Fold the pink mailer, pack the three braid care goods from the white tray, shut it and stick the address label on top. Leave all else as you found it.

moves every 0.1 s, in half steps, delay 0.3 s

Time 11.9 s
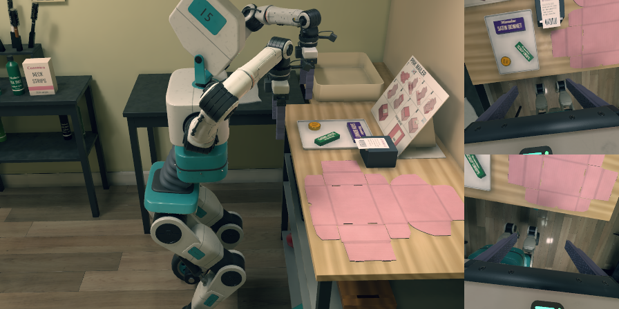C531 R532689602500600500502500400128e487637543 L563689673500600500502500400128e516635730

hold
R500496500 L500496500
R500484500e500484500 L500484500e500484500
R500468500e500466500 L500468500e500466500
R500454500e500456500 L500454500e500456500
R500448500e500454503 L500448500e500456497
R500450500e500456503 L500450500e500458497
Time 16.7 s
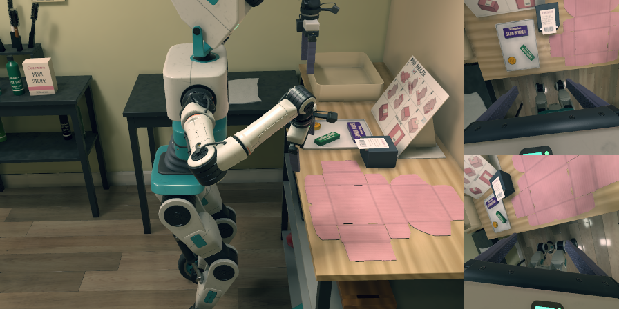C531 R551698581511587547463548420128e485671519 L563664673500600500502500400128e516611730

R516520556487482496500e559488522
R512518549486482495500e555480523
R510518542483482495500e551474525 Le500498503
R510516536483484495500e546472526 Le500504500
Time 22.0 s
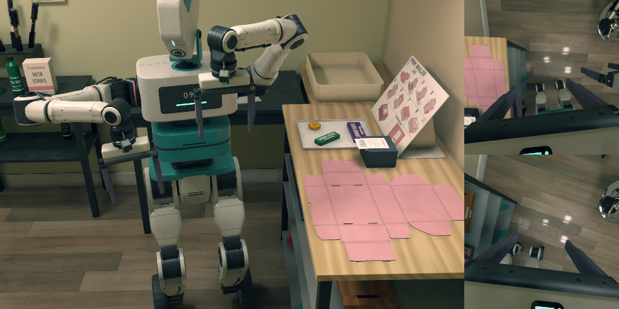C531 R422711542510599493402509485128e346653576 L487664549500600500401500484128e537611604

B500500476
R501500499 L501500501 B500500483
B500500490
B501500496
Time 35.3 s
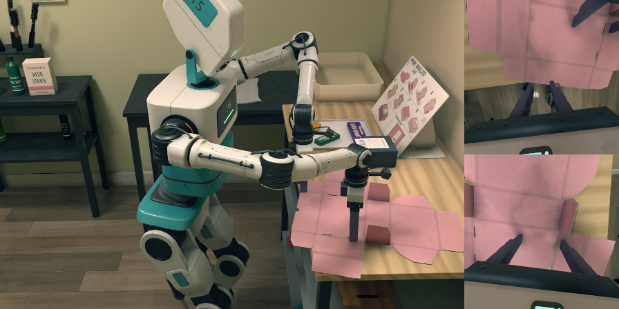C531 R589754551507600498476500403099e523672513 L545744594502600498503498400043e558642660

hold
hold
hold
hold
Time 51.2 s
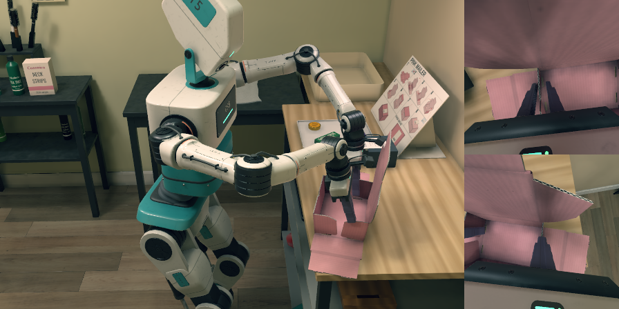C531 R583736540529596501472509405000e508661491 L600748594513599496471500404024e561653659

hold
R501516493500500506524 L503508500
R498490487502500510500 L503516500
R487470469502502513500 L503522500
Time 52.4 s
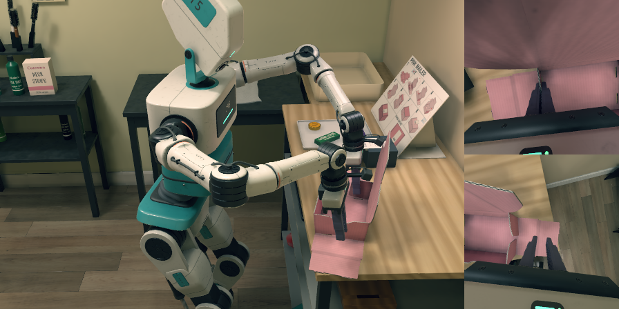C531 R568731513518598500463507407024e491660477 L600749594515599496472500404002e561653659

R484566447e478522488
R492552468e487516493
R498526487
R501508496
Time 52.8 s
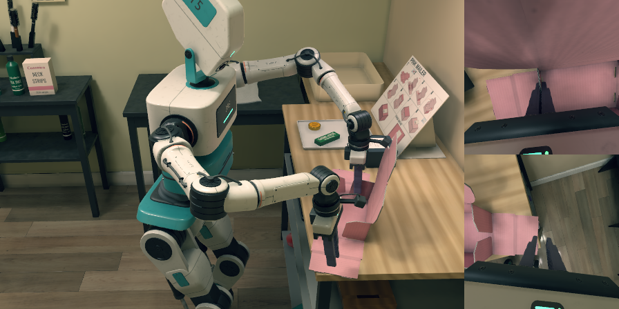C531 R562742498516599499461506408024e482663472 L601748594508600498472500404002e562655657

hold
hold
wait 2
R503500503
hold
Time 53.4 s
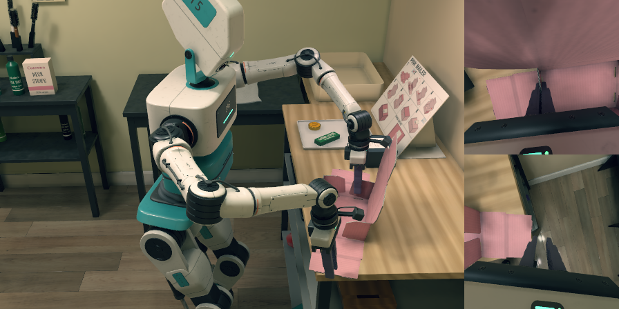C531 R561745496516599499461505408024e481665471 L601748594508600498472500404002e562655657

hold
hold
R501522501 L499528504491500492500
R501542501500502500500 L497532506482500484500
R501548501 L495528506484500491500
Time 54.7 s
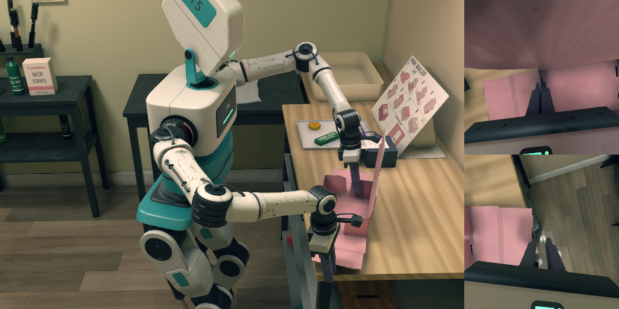C531 R562750500517599500459507409023e484667472 L601749594519597488472494404002e561653665

R528434572525492490515 L494520500507502504500
R527450574525492490500e507490504
R526468570525492490514
R526488570526492489500
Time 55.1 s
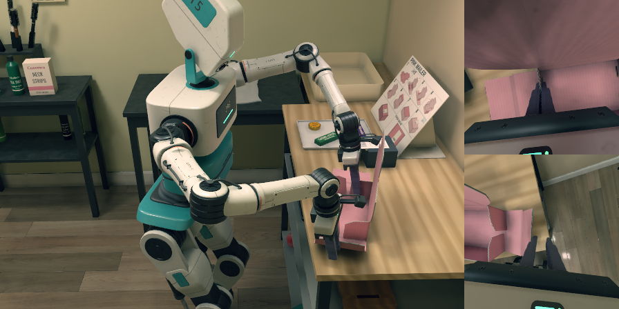C531 R566735512522596516466523409038e483665472 L601749594521598494471500404002e561652661

R526506570525494490516
R522524564524498492500
R521532557522500493500
R518526549520500494500
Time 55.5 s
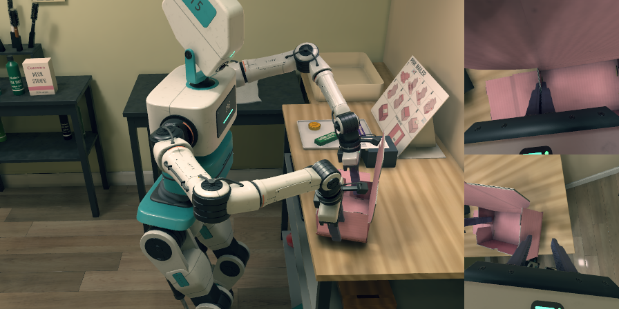C531 R571731528527590535473542413068e485666473 L601749594521598494472500404002e561652661

R517510543513500495500
R514496540
R513490536499500501500
R513492531494500503500
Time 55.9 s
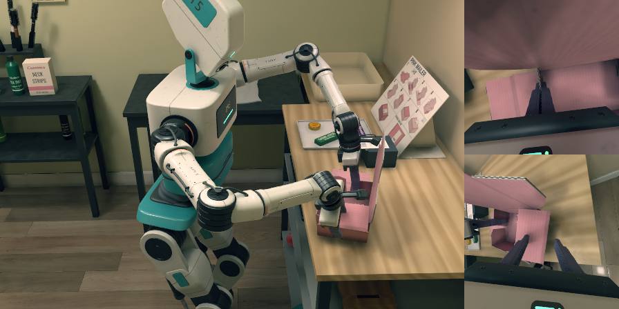C531 R575735540531582548476555420068e487672474 L601749594521598494472500404002e561652661

R510496528492500503496e530480517
R509506522485500505500
R508516515475500507489
R505524507469500510500
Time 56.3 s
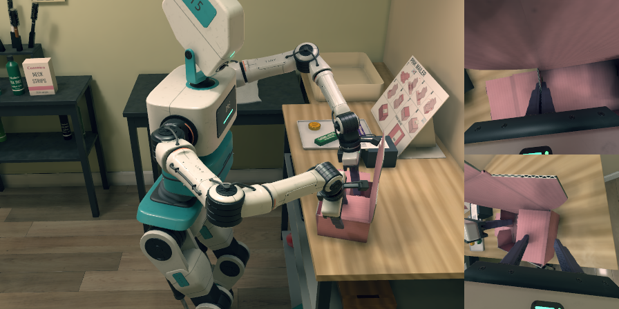C531 R577733547530585543475551418065e493669477 L601749594521598494472500404002e561652661

R503526503468500511495
R501530501465500511500
R501534501465498511493
R500538500468500511500
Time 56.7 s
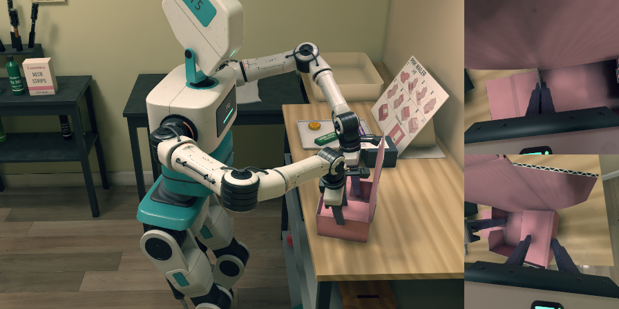C531 R578737548524594525472532409053e503664485 L601749594521598494472500404002e561652661

R501544501472500510491
R500544497480500506500
R500542500492498503485
R497534494
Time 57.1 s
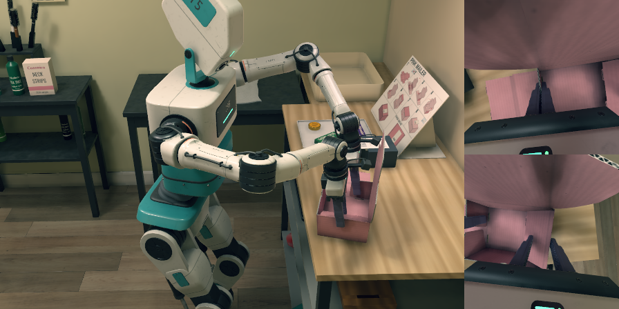C531 R578742547517599500470504405039e513660497 L601749594521598494472500404002e561652661

R499528499503500500490
R495522493501500501484
R495522490500500503490
R495522490499500501490
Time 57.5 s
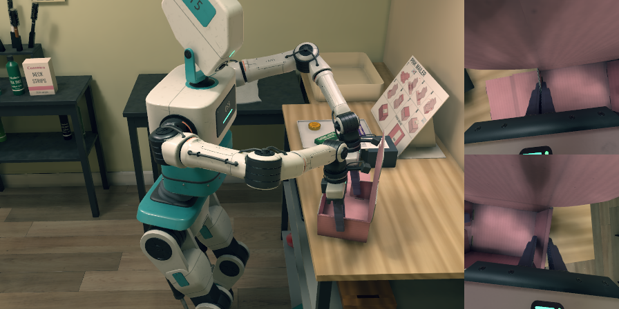C531 R577746545516599495471500404023e514662498 L601749594521598494472500404002e561652661

R497522492497500503490 L494520500502500507500
R497522494497500503490
R497522494496500504490
R497522494496500504490
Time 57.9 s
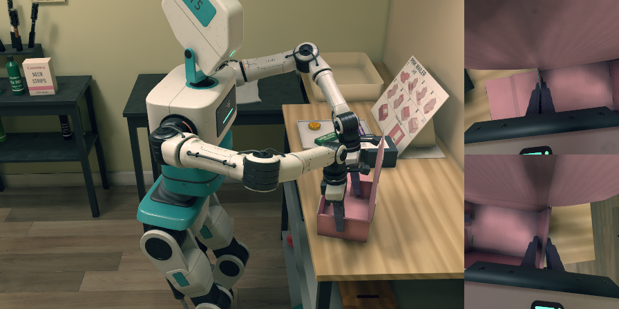C531 R577746545517599497471502404019e513662496 L601749594521598494472500404002e561652661

hold
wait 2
R507512495496498504511
R515504495496496504500
R517504499
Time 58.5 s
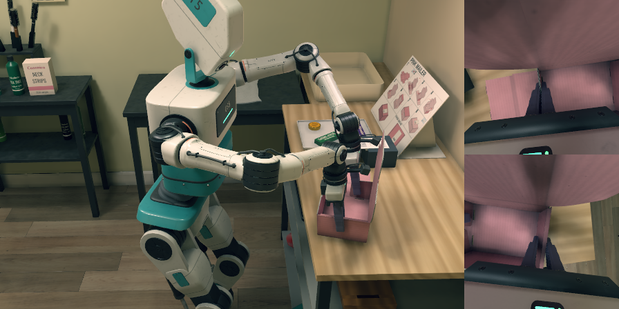C531 R577746545517599497471502404019e513662496 L601749594521598494472500404002e561652661

R512506505
R506514508497500500500
R503520503497500500497
R503522503500500500500e505500507
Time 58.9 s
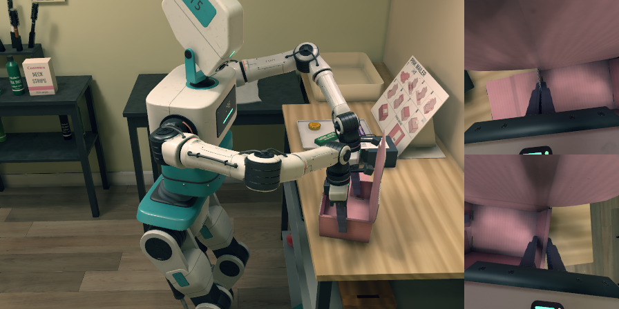C531 R579746545515599497473501404031e515662498 L601749594521598494472500404002e561652661

R501520501503500500490e501502501
R501514499501500501491
R500508497501500501481
R500508494
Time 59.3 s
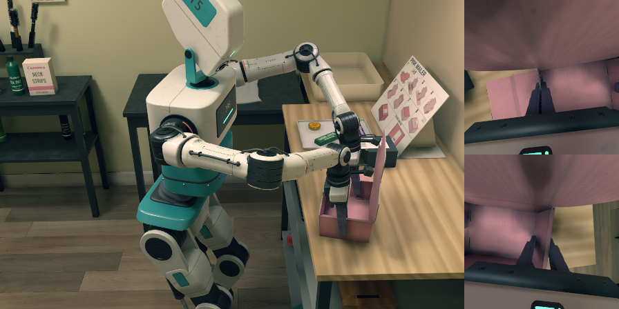C531 R579749545515599495473500404029e516662499 L601749594521598494472500404002e561652661

R500508492
R500508492
R498508493499500501490
R500510494499500501490
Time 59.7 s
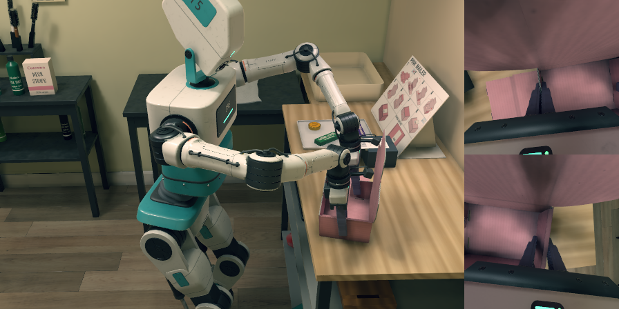C531 R579749544516599496473501404022e515663498 L601749594521598494472500404002e561652661

R500510494499500501491
R500510494497500503491
R498510496496500502491
hold
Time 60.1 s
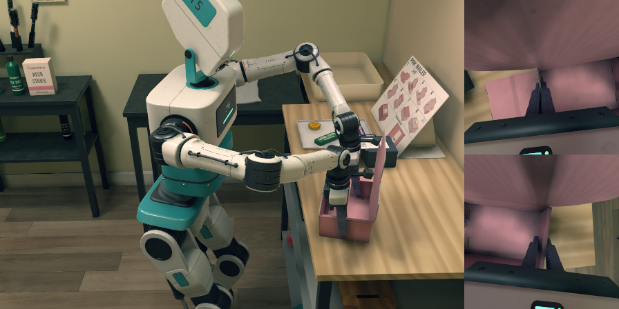C531 R579749543516599498474502404017e514663497 L601749594521598494472500404002e561652661

R500510497497502503492
R501510499499502501493
R501510501499500501495
R503510503500500503495
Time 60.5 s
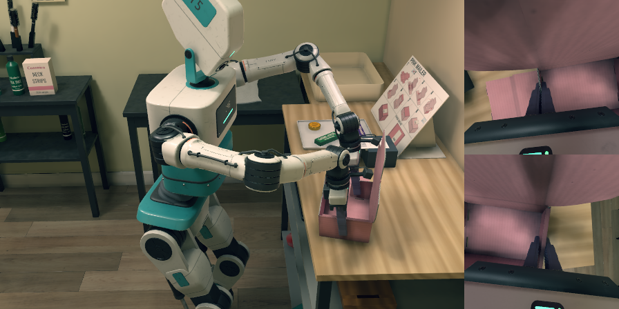C531 R579749543516599496473501404010e514662497 L601749594521598494472500404002e561652661

R503510503501502501500
hold
hold
L493520499502502507540
L493520499502502507540
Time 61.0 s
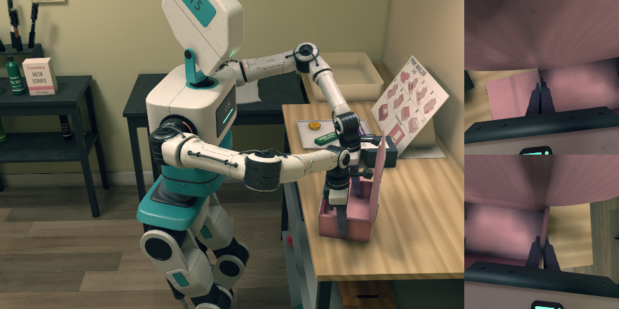C531 R579749542516599495474500403009e514662498 L601749594521598494472500404002e561652661

L493520499502502507540
L494520500500502506540
L500506500500502503525
hold
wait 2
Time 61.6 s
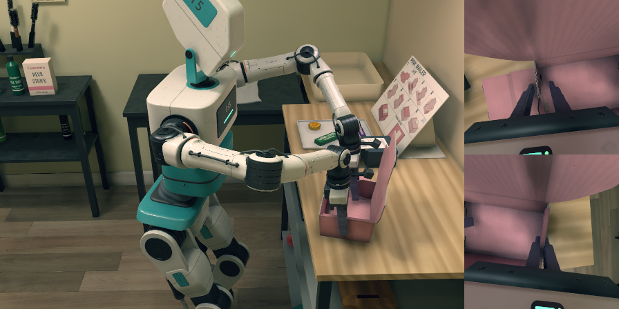C531 R579749543516599495473500404008e515662498 L600752594519598494471500404042e561653660

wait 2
L503500500500498500500
L503490503502494504500
L497480503503492511500
L475482507
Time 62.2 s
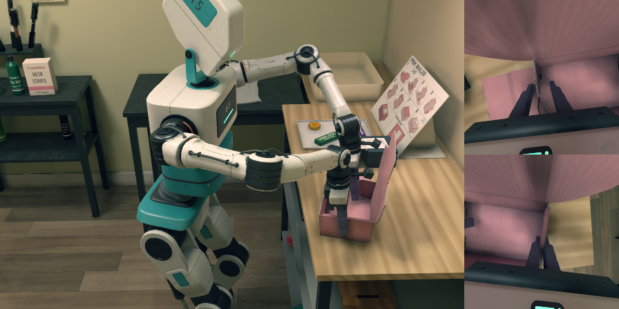C531 R579749543516599496473500404008e515662498 L600752594518598494471500404044e561653660

L451492512500498503486
L447498514
R497510500 L454498509e493478513
L473500505
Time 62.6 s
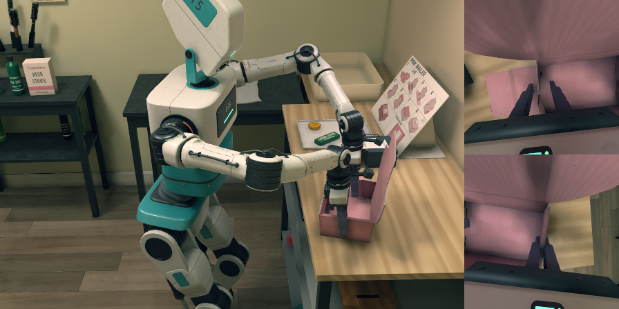C531 R579749543516599496473500404008e515662498 L596748595514599496475500403044e561651662

hold
hold
L501502499501500501470
hold
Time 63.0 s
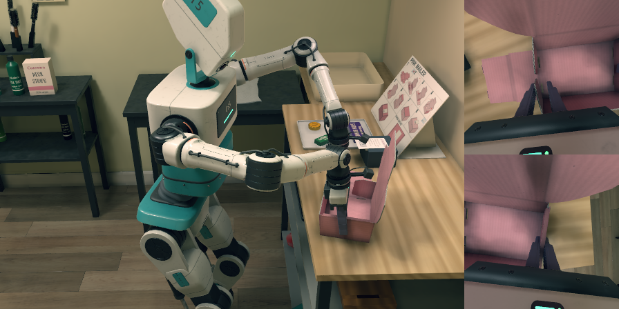C531 R579749543516599496473500404008e515662498 L588748597514599496475500403030e560648664

hold
hold
L500502494499500501500
L500514494500500508500
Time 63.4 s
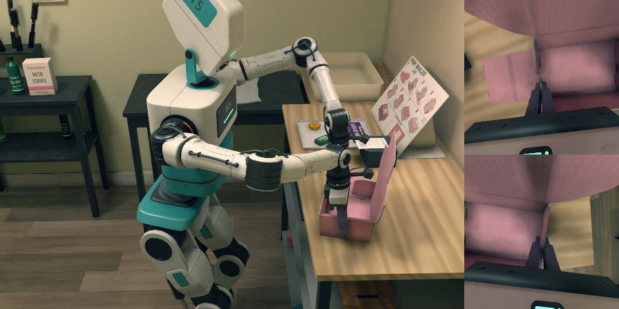C531 R579749543516599495473500404008e514662498 L588748598514599497475500403002e560648664

L500526494504498517500
L500536494505498518500
R499510501501500501500 L498542496504498517500
R503518500501498501500 L497540497
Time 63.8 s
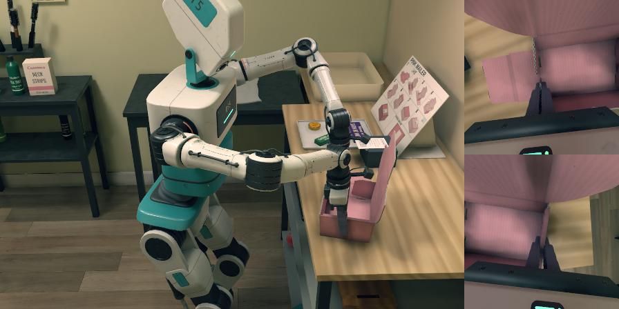C531 R579749543516599495473500404008e514662498 L588748597508600498475500403002e561651663

R507526498501496501500 L497540497502498507500
R507538498
R507550498
R506552497
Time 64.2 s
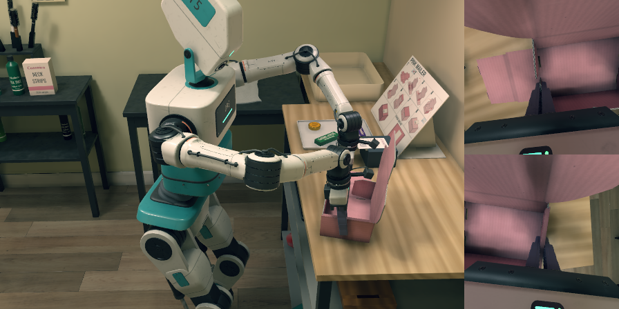C531 R579749543516599495474500404008e515663498 L589750597500600500474500403002e561654660

L497536497
R504536498 L500528497
R503528497 L501520496
R503526497 L501518496
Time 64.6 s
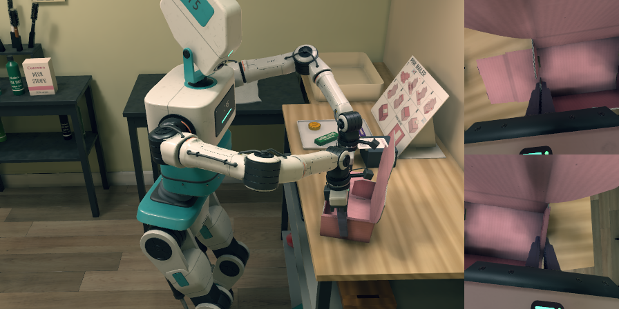C531 R580750542517598495474500403009e515664498 L588750597500600500474500403002e561654660

hold
hold
L504504498500500500500
hold
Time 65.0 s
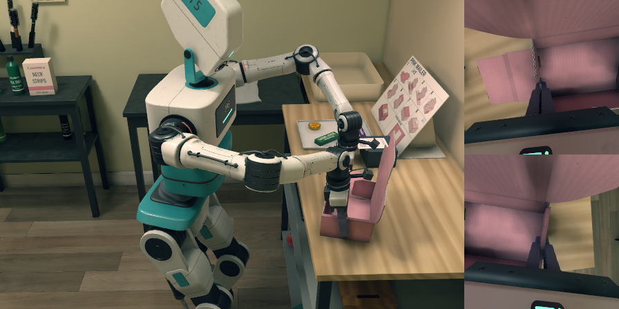C531 R580751542517598495474500403009e515664498 L589750597500600500474500403002e561654660

hold
R501526499
L503502500
hold
hold
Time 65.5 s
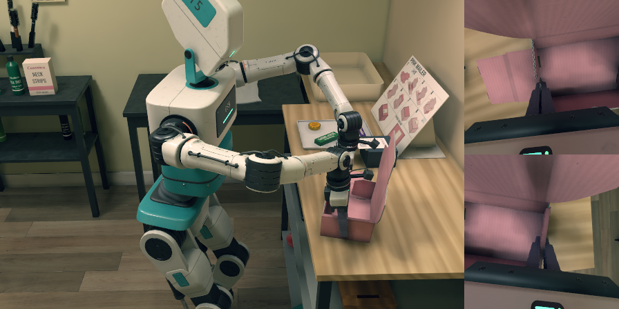C531 R580751542517598495475500403009e515663498 L589750597500600500474500403002e561654661

hold
L503504497500500503538
L501512496
L501516496502498504500
L500516497
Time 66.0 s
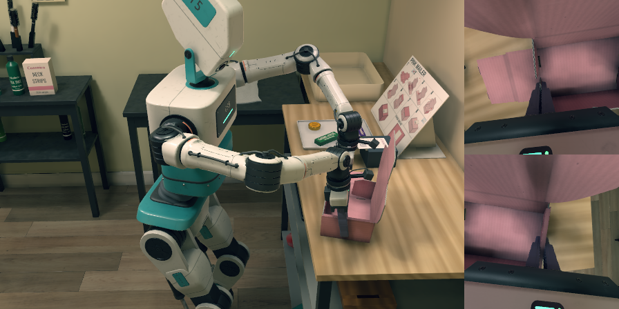C531 R580751542517598495474500403009e515663498 L589750597500600500474500403002e561654661

L501508499
hold
hold
hold
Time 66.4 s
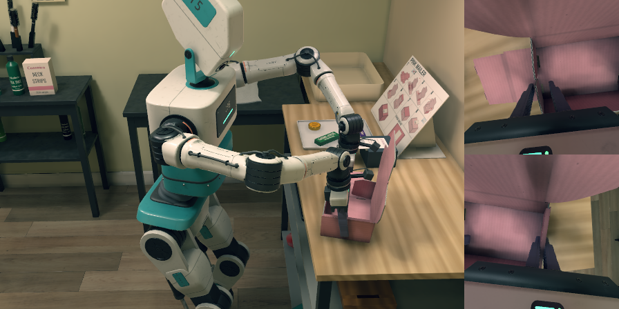C531 R580751542517598495474500403009e515663498 L588751597499600501475500403040e562655659

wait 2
L503500500499500499500
L506490503495500485500
L513482501492502473500
L534486493494502480500
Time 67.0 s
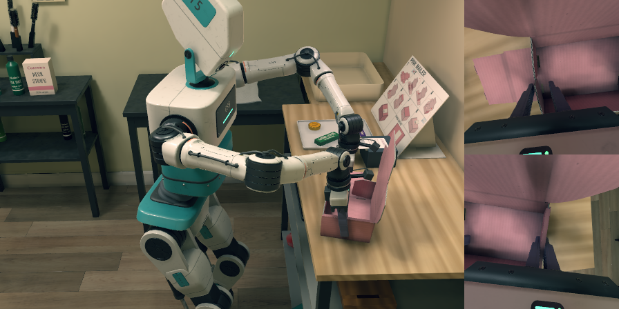C531 R580751542517598495474500403009e515663498 L588751597499600501475500403040e562655660

L555496485498500493484
L563502482
L554504482500500500500
L534504490
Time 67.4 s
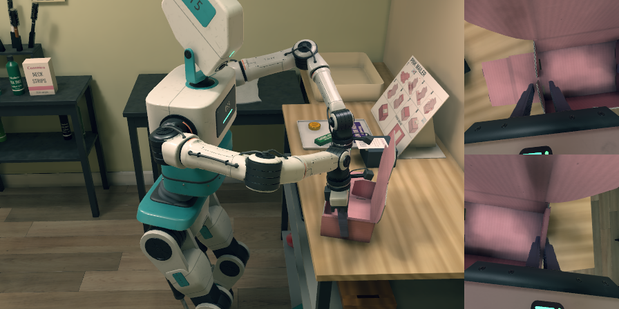C531 R580751542517598495474500403009e515663498 L593748596513599496475500403040e561651662

hold
hold
L503504500500500500476
hold
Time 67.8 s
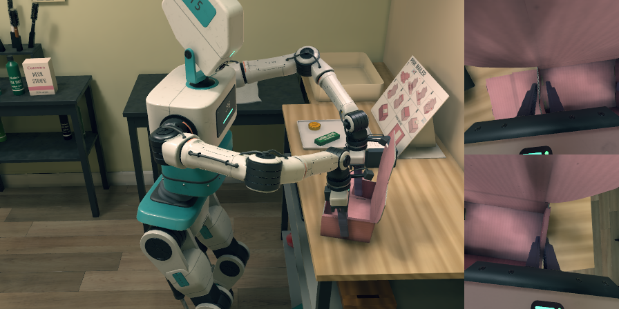C531 R580751542517598495474500403009e515663498 L602748594513599496475500403024e561654658

L503504500500500500500
hold
L503506500499500499500
L503514500498500493500
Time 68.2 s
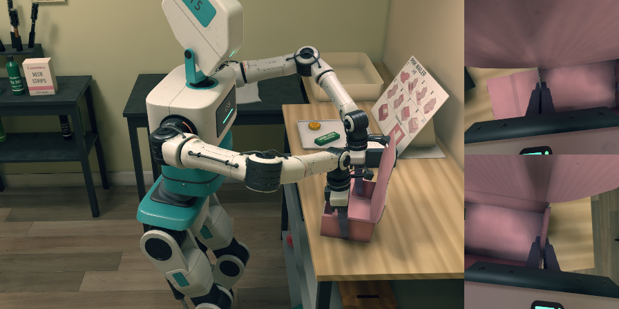C531 R580751542517598495475500403009e515663498 L602748594513599496474500403002e561654658

L501522499497500489500
L501528499497500486500
L500532500497500489500e499496501
R501534501 Le500502497
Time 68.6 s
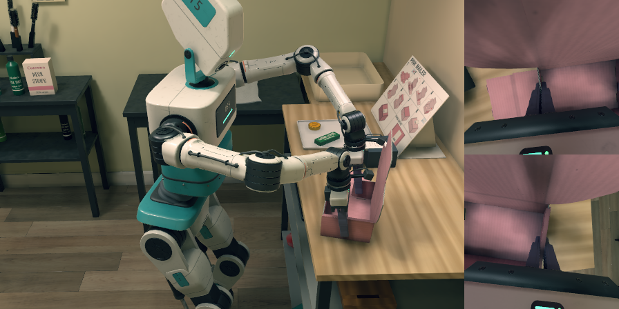C531 R580751542517598495474500403009e515664498 L602749594519598495475500403002e561653660

R501540501 L501528499
R501548501
R501554501 L501528499
hold
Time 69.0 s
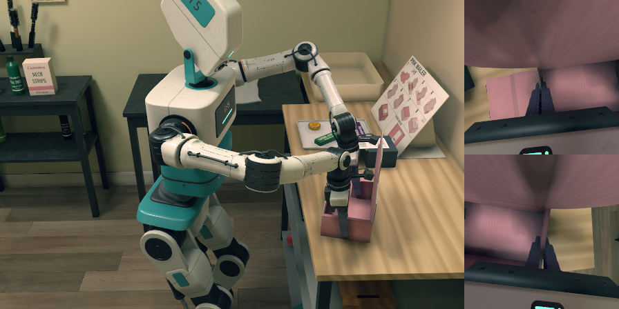C531 R580751542517598495474500403009e515664498 L601749594526596494475500403002e561651660

R499546501
R499528501 L501524499
R499520501 L501520499
R499518501
